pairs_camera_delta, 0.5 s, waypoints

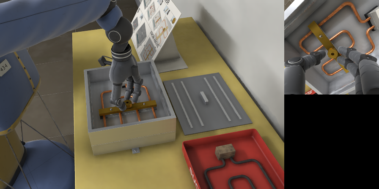R -51 21 979, 5 76 65, 49 -59 65, 31, tips 0 -27 176, 15 26 178, -15 26 178. Camera 1580, -5 -76 -65

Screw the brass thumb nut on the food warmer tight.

position x=+3 y=+0 z=+0 rotation rx=-2.6 ry=-40.7 rz=-35.4 grip=+1 thumb thumb_x=+0 thumb_y=+0 thumb_z=+0 index index_x=+0 index_y=-1 index_z=+0 middle middle_x=+0 middle_y=+1 middle_z=+0
